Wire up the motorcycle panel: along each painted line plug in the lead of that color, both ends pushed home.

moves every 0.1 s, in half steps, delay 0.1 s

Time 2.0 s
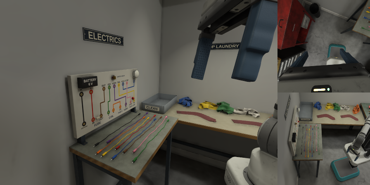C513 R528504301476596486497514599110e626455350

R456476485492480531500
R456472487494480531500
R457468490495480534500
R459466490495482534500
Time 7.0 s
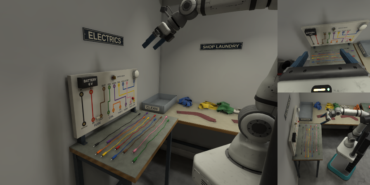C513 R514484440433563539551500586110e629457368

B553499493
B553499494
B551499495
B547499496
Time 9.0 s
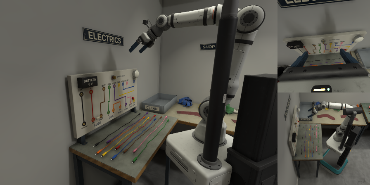C513 R498488481433563539551500586110e614460406

R500548500e500544500
R500554500e500544498
R500552500e500542500
R500544500e500542500
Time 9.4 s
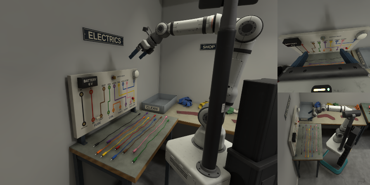C513 R498500481433563539551500586110e614471406

R500540500e500542500
R500542500e500542500
R500540500e500542500
R500540500e500542500
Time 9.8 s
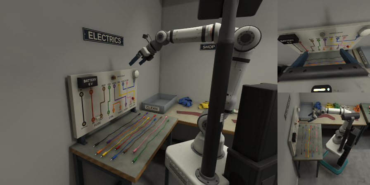C513 R498509481433563539551500586110e614480406

R500540500e500542500
R500544500e500542500
R500542500e500542500
R500540500e500542500
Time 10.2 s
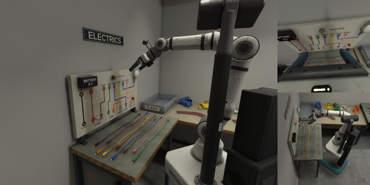C513 R498516481433563539551500586110e614487406

R500542500e500542500
R500542500e500542500
R500540500e500542500
R500540500e500542500
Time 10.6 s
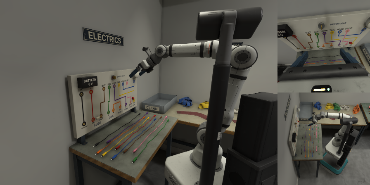C513 R498526481433563539551500586110e614498406

R500540500e500542500
R500542500e500542500
R502540500e500542500
R502540500e500542500
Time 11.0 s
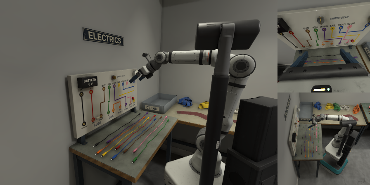C513 R498535481433563539551500586110e614507406

R500540500e500542500
R500544500e500542500
R500542500e500542500
R500540500e500542500
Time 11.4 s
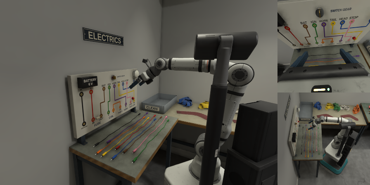C513 R498544481433563539551500586110e614516406

R500542500e500542500
R500542500e500542500
R500542500e500542500
R500538500e500542500
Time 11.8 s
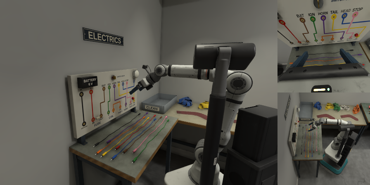C513 R498553481433563539551500586110e614525406

R500532500e500542500
R500524500e498536502
R500516500e500522500
R500508500e500508500
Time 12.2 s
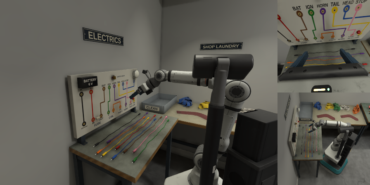C513 R498559481433563539551500586110e614532406

hold
hold
hold
R489508492500492500460
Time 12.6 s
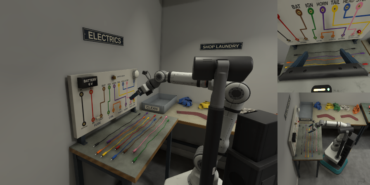C513 R498560481433563539551500586110e614532406

R476518485500482500460
R466528477500472500460
R461532472500466500460
R459532470500464500460
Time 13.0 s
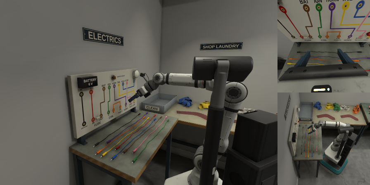C513 R491565476427563527534500594085e611532408

R459534472500462500460
R459532472500462502460
R457532469500464502460
R459532468500464500462
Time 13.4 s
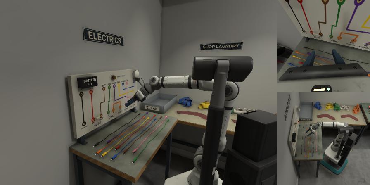C513 R482572470422563506508500600049e604531412

R459534468500462500500
R459534470500462500500
R461534470500464500500
R461532470500464500500
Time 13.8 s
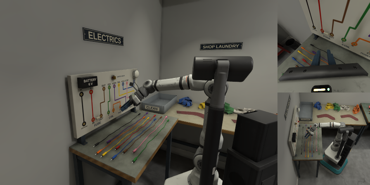C513 R474579463424563485481500598020e595530419

R463532470500464500500
R461534470500464500500
R463534468500464500500
R463532468500462500500
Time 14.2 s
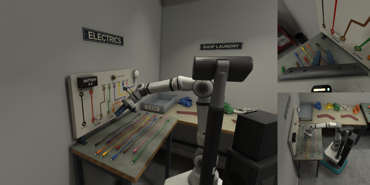C513 R466586457430563466456500590020e583531427

R463532470500462500500
R463532472500464500500
R465534471500464500500
R465534471500464500500
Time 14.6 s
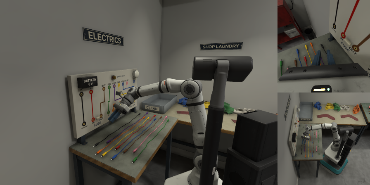C513 R458593450442563448433500574020e570535434

R465534473500464500500
R465532473500464500500
R467530473500466500500
R474524479500474500500
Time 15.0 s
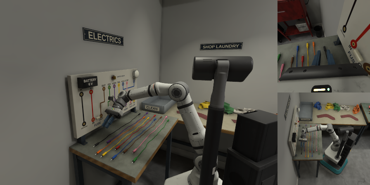C513 R450600445458563435416500554020e555542440

R484514487498484500500
R495504495498492502500
R498502498
R500500500
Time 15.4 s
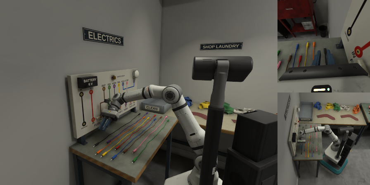C513 R448602443463562431412500547020e551544442

hold
R498502500
R492520488
R485540475
R480560466
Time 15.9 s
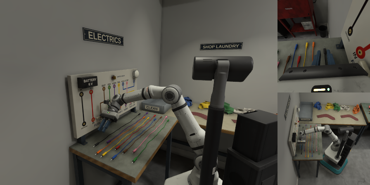C513 R447606441463562431412500547020e549545441

R480566466502500498500
R485560475
R492544486
R498528498
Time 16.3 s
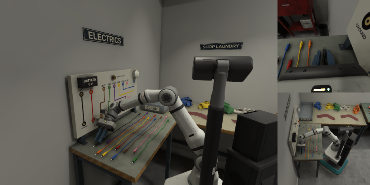C513 R443618435464563432412500547020e545547441

R500514500
hold
hold
R500504500500498500480
hold
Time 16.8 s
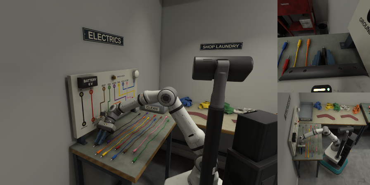C513 R443619435463563431412500547020e544548441

R500504500500500500500
hold
hold
hold
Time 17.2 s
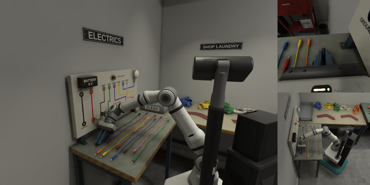C513 R444619435464563431412500547010e544548441

hold
hold
R500500500500500500500
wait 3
R498500500500500500512
R498502500
hold
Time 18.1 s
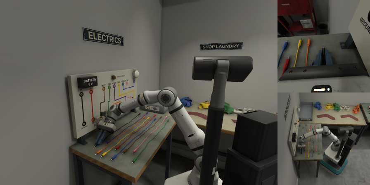C513 R443619435464563431412500547012e544548441

hold
hold
hold
R500498498
R500484498
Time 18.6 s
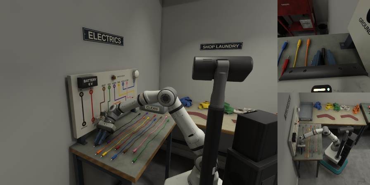C513 R443619435463563431412500547022e544548441

R502468502
R506456509
R508456514
R509466516
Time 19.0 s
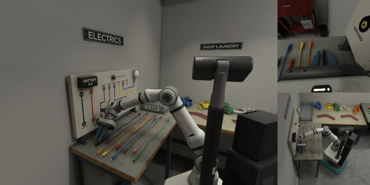C513 R444612437464563431412500547022e546546441

R508478514
hold
hold
hold
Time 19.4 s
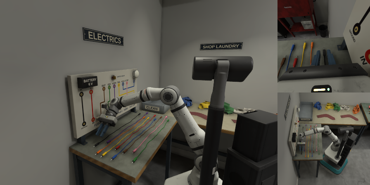C513 R445609438464563431412500547022e548546441

R494518489509500496500
R490536478518500491500
R492542476518500491500
R496536487511500494500
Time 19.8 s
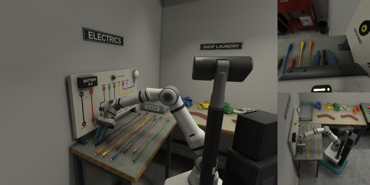C513 R444615435467570437412500547022e546546438

R499526496
R498518498502500498500
hold
hold
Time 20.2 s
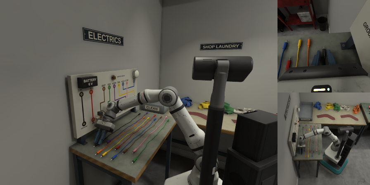C513 R443619434468572439412500547022e545547438

hold
R500500500500500500478
hold
hold
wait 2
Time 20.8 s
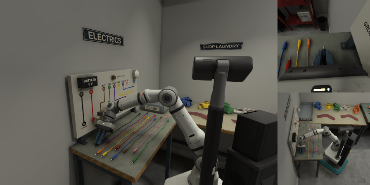C513 R443619434468573439412500547011e545547438

hold
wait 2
R507480497500502500500
R511460494500506500500
R510448492497518504500
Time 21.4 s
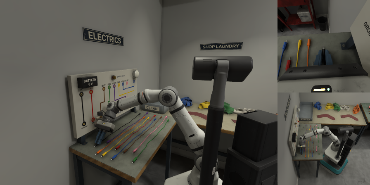C513 R444616434467572439412500548010e547545437

R503452494493530505500
R500460498491536504500
R496470501493536507500
R494476501492534509500
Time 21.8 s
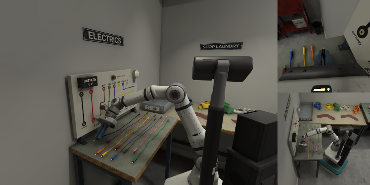C513 R445607433453569445424500565010e557539433

R496476501492536509500
R495478503495538507500
R495480503497538504500
R495480503500536502500
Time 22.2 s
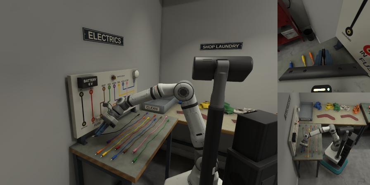C513 R444603433436563457445500583010e566536429

R498480502500536500500
R498482502500538500500
R495484503500538500500
R497486504500538500500
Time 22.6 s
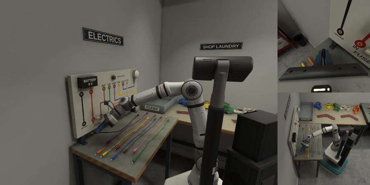C513 R443599434426563476469500595010e572533424

R499486504500538500500
R500486502500538500500
R498488502500536500500
R498490502500534500500
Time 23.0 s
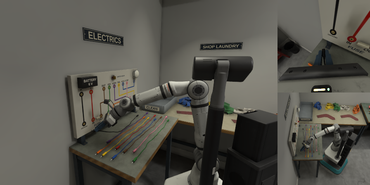C513 R443596435423563495493500600010e576532422

R500492500500534500500
R500492498498534500500
R499494496498536500500
R497496495500538500500
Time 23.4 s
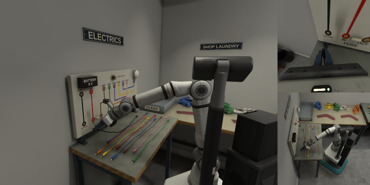C513 R442594434424564516520500598010e576532419

R495496493500538500500
R489494496500534502500
R479496502500526502500
R475500505500516500500
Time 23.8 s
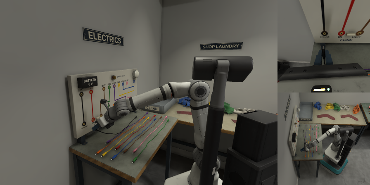C513 R441593433431563534544500590010e570534417

R480502508500508500500
R488502508
hold
hold
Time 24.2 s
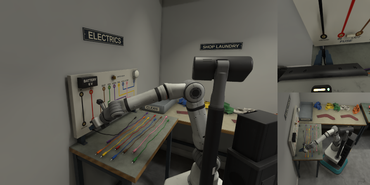C513 R437594435432563538549500587010e567535417

hold
R483488515494502489500
R466480526490502480500
R465486524491500484500
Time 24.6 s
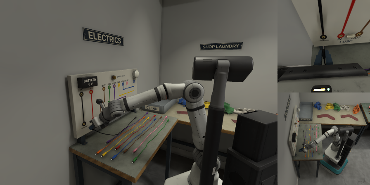C513 R435592437436568537550500587010e562536418

R477492516
R482496511
R482500511
R479500512
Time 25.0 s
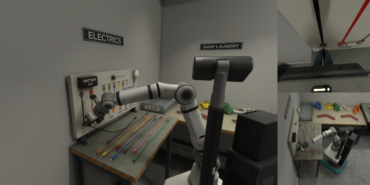C513 R429591440439572535550500587010e557538419

R479500512
R477502514
R475502515
R477502516
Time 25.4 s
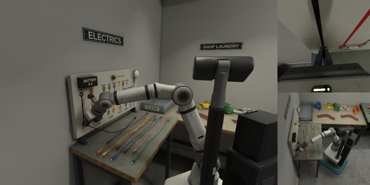C513 R427591441440573534550500587010e554539419

hold
hold
hold
R491502506503500505510
R497502504
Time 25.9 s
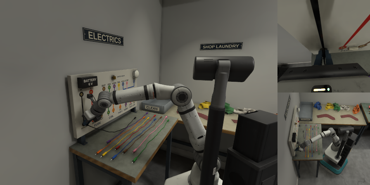C513 R426591441441573534550500587010e554540419

R502502500
R509494496
R518484493502502502500
R529474496502504502500
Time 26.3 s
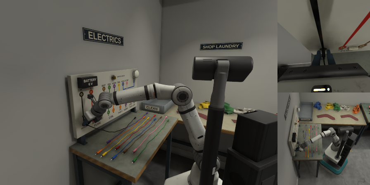C513 R427591442440572535550500587020e556539419

R550466518501514504500
R562466549503526507500
R564476569506534509500
R560488579508534510500
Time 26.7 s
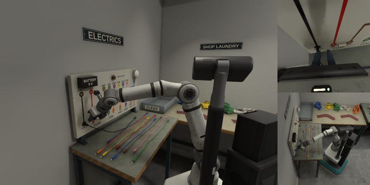C513 R438584448442568544561500579020e566535419

R557498584507536507500
R557502586505538505500
R557508584504538501500
R559514587502538500500
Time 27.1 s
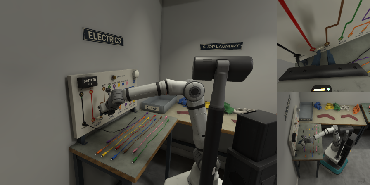C513 R450584465453563561579501561020e570534421

R559520585500538500500
R559524583500538500500
R557528582500538498500
R557530582500538498500
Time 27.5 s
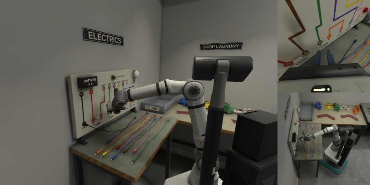C513 R463588483471563572593501537020e569534424

R558530580500538500500
R558532580500538500500
R556534578500538500500
R554536578500538500500
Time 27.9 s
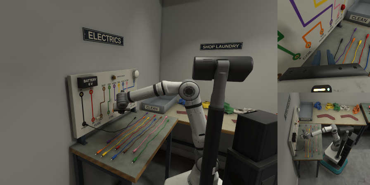C513 R475595500492563577600500510020e565536428

R556538576500538500500
R555540576500538498500
R555542574500538498500
R552540569502536500500
